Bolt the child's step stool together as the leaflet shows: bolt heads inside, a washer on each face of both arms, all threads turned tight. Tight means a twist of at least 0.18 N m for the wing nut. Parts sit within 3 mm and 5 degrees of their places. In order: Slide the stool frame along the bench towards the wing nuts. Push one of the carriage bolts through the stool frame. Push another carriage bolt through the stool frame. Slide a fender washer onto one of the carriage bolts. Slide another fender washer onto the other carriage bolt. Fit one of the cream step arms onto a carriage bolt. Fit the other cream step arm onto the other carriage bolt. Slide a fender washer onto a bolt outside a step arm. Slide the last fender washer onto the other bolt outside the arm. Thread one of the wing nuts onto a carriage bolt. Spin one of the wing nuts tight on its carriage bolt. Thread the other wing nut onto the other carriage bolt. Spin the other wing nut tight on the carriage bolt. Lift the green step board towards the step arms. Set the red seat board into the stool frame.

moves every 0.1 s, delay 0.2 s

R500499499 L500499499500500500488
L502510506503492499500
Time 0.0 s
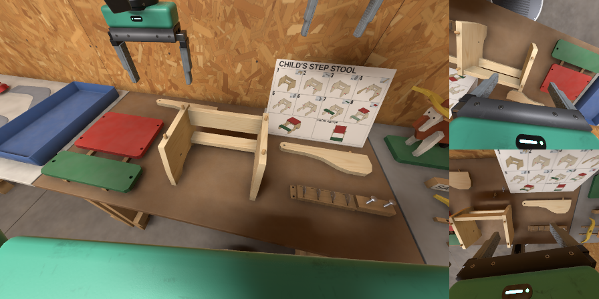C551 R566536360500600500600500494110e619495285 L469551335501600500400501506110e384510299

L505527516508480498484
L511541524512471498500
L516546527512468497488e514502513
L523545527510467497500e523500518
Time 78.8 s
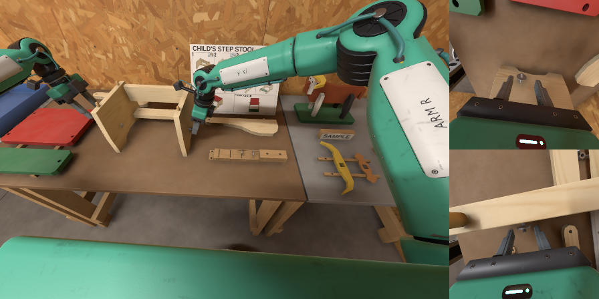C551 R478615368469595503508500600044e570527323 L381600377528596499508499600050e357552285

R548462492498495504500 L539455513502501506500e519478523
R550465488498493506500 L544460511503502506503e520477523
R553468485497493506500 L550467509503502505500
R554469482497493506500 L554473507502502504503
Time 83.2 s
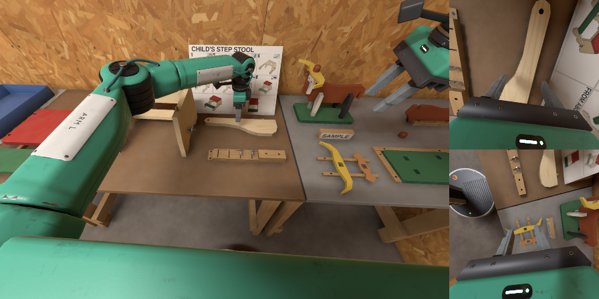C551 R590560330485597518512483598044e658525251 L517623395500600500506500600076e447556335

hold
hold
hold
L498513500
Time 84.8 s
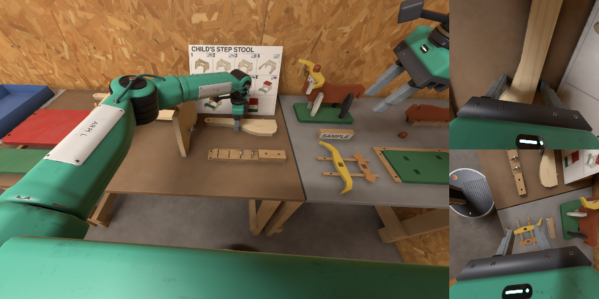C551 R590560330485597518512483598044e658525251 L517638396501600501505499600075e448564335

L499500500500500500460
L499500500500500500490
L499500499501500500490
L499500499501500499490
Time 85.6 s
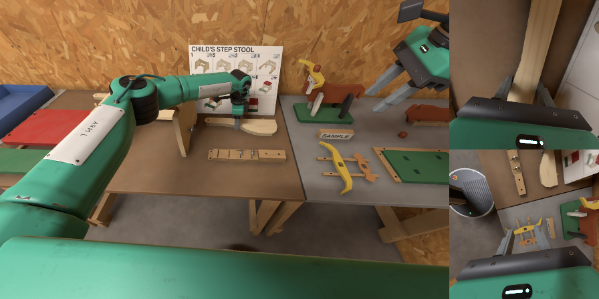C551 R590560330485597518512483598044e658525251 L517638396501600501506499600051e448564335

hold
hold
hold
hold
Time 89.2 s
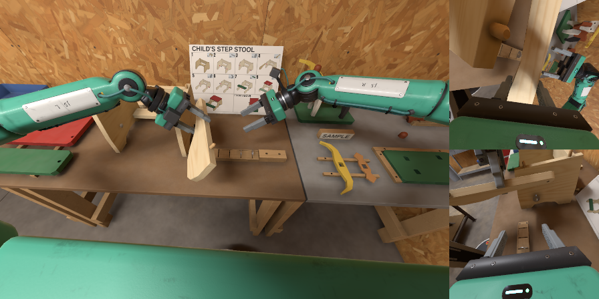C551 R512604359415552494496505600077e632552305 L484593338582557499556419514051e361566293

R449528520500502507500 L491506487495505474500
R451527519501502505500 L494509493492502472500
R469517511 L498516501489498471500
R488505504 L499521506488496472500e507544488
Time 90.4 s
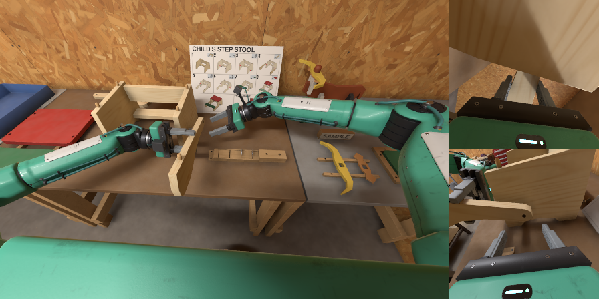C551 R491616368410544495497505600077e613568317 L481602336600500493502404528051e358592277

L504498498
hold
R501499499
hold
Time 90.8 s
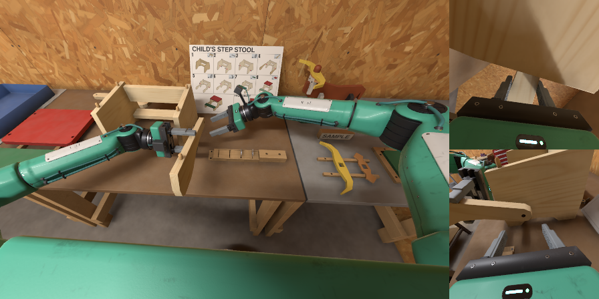C551 R491616368410544495497505600077e613568317 L481602335600500493502404528051e358592277

hold
hold
hold
hold
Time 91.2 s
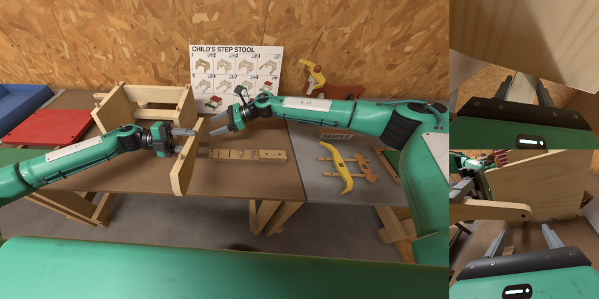C551 R491616368410544495497505600077e613568317 L481602335600500493502404527051e358592277

hold
hold
hold
hold
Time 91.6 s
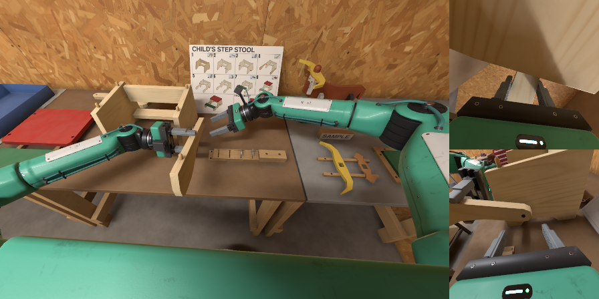C551 R491616368410544495497505600077e613568317 L481602335600500493502404527051e358592277

hold
hold
hold
hold
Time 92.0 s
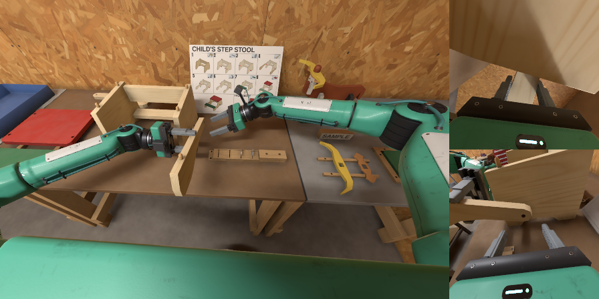C551 R491616368410544495497505600077e613568317 L481602335600500493502404527051e358592277

hold
hold
hold
hold
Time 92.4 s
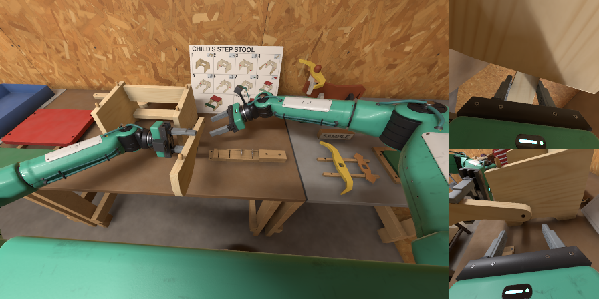C551 R491616368410544495497505600077e613568317 L481602335600500493502404527051e358592277

hold
hold
hold
hold
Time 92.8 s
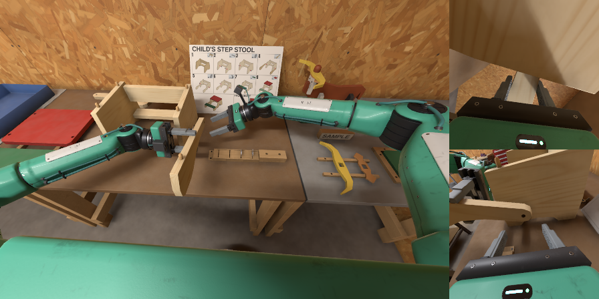C551 R491616368410544495497505600077e613568317 L481602335600500493502404527051e358592277

hold
hold
hold
hold
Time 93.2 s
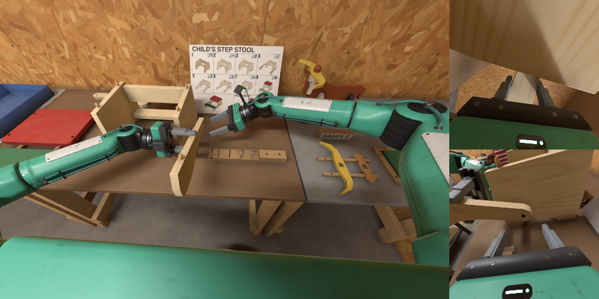C551 R491616368410544495497505600077e613568317 L481602335600500493502404527051e358592277

hold
hold
hold
hold
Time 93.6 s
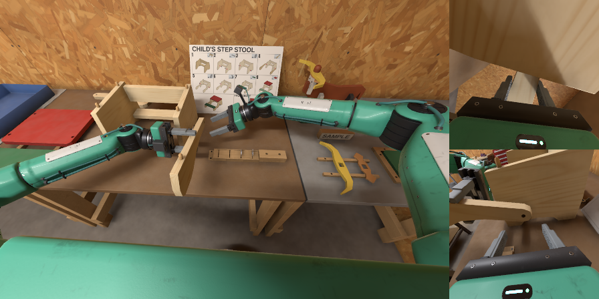C551 R491616368410544495497505600077e613568317 L481602335600500493502404527051e358592277

hold
hold
hold
hold
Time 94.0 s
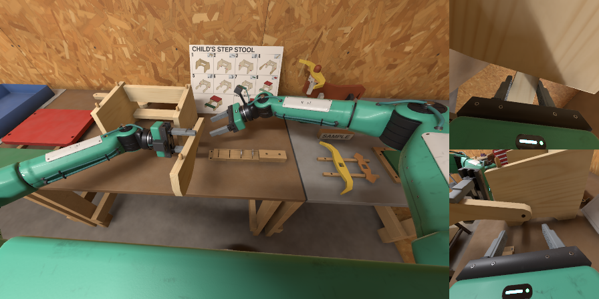C551 R491616368410544495497505600077e613568317 L481602335600500493502404527051e358592277

hold
hold
hold
hold
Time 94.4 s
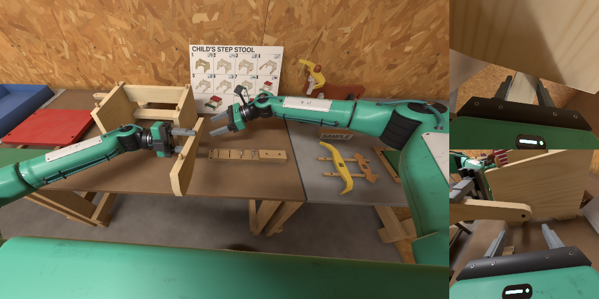C551 R491616368410544495497505600077e613568317 L481602335600500493502404527051e358592277

hold
hold
hold
hold
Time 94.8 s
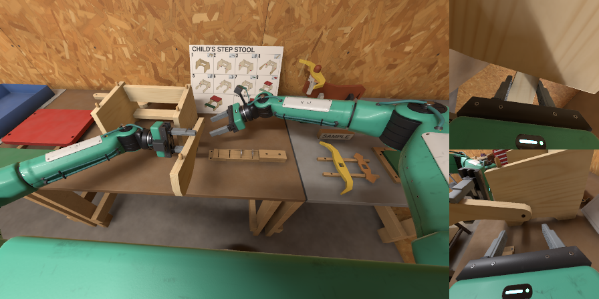C551 R491616368410544495497505600077e613568317 L481602335600500493502404527051e358592277

hold
hold
hold
hold
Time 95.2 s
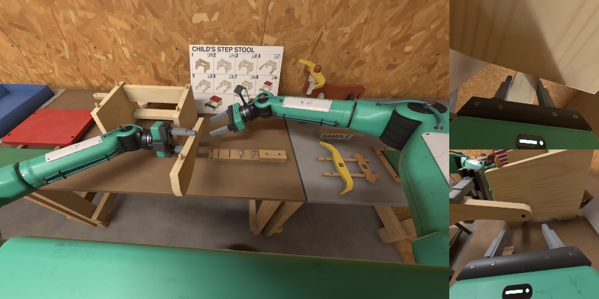C551 R491616368410544495497505600077e613568317 L481602335600500493502404527051e358592277

hold
hold
hold
hold
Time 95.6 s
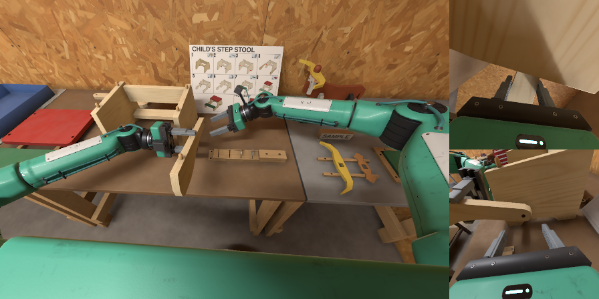C551 R491616368410544495497505600077e613568317 L481602335600500493502404527051e358592277

hold
L501511497
L501522496
L501524496
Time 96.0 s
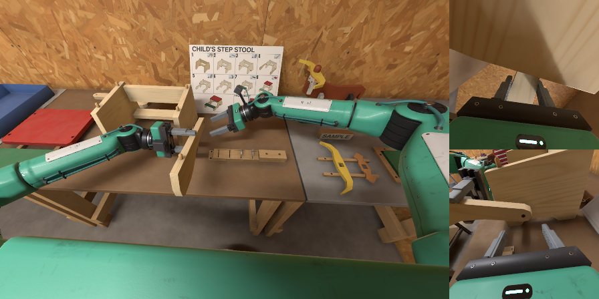C551 R491616368410544495497505600077e613568317 L481603335600500493502404527051e358593277

L501518497499500500500
L501510498
hold
hold
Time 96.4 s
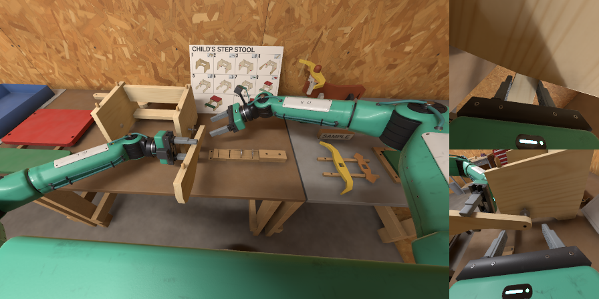C551 R491616368410544495497505600077e613568317 L481612334600499493501404528051e359596276

hold
hold
hold
hold
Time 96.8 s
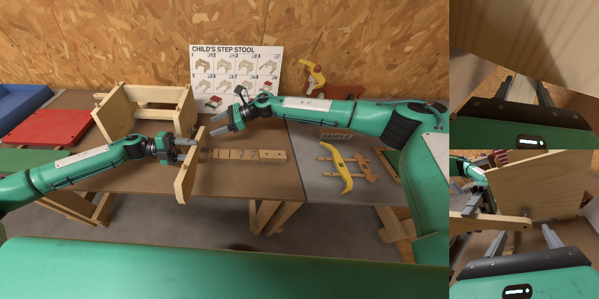C551 R491616368410544495497505600077e613568317 L481612334600500493502404528051e359596276

hold
hold
hold
hold
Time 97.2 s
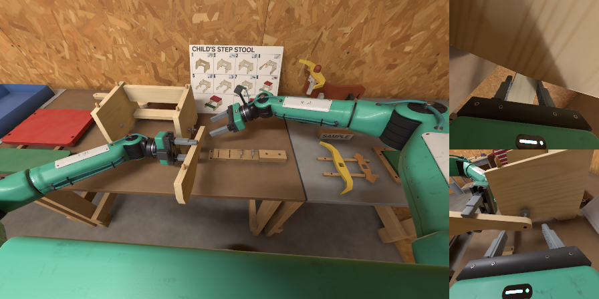C551 R491616368410544495497505600077e613568317 L481612334600500493502404528051e359596276

hold
hold
hold
hold
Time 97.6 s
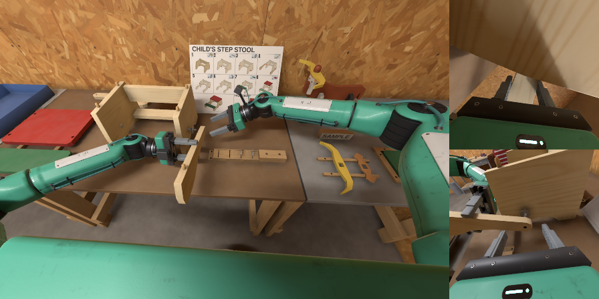C551 R491616368410544495497505600077e613568317 L481612334600500493502404528051e359596276

hold
hold
hold
hold
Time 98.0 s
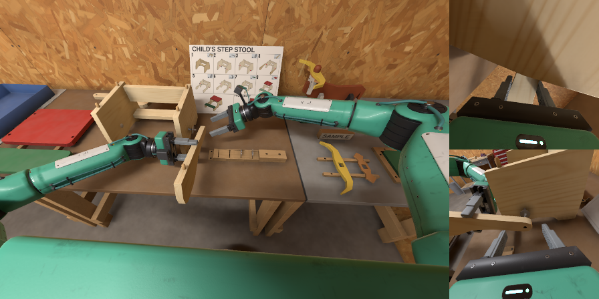C551 R491616368410544495497505600077e613568317 L481612334600500493502404528051e359596276

hold
hold
hold
L498498499
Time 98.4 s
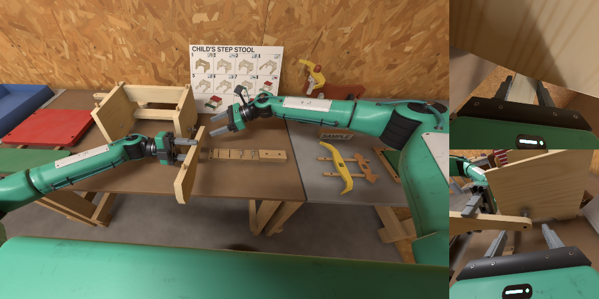C551 R491616368410544495497505600077e613568317 L481612334600500493502404528051e359596276

L496498500
L495498500
L496498499
L496498499
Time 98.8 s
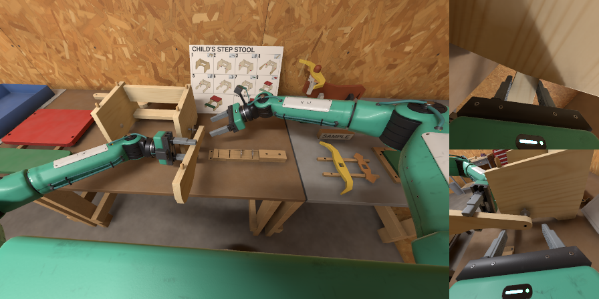C551 R491616368410544495497505600077e613568317 L480611335600500493502404528051e359596276

L495498499
L495499500
L496499499
L496499499
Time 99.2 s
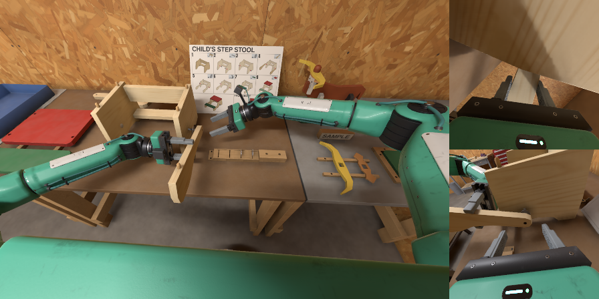C551 R491616368410544495497505600077e613568317 L478611335600500493502404528051e358595275

L495499499
L492501499502499499500
L490504498504499499500
L490506497506499500500
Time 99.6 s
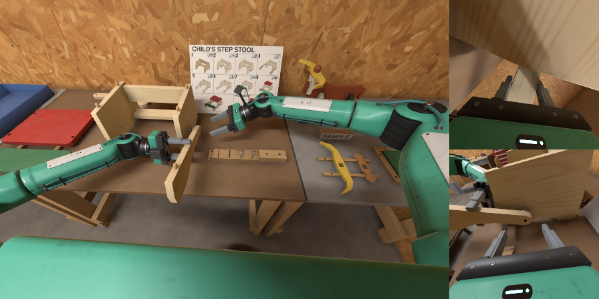C551 R491616368410544495497505600077e613568317 L475611335600499494501404527051e357594273

L492506497506499500500
L494506498507499499500
L496507498507500499500
L497507498507500500500
